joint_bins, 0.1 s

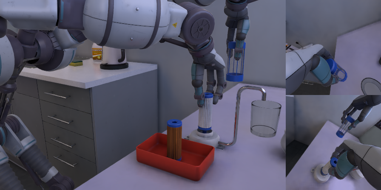R joints -39 144 67 83 127 -48 -28, 839 -75 145, -1 3 -100, 46 89 2, 28, tips 22 33 153, 31 83 155, 6 80 154. L joints 146 3 -127 44 104 -111 124, 914 128 256, 0 0 -100, 15 -99 0, 45, tips 21 -23 153, 30 -89 155, 6 -87 155. Torso joints 409. Camera 906 -807 367, -33 90 -28, 94 34 -2

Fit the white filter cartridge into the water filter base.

128 128 128 128 128 128 128 28 128 128 128 128 128 128 128 128 128 128 128 128 128 128 128 128 64 128 128 128 128 128 128 128 128 128 128
